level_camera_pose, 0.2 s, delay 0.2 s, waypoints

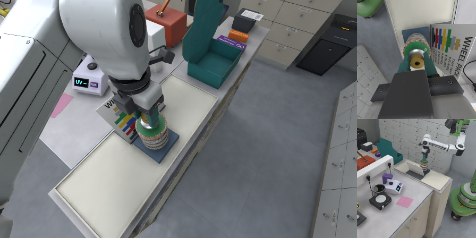R -83 321 192, 0 100 -1, -85 0 53, 37. Base. Head 8 60. Camera 520, 0 87 50, 100 0 0
R479580298500600499415500553037 B500500500 E500500

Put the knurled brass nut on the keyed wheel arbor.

R479581298500600500421500562026
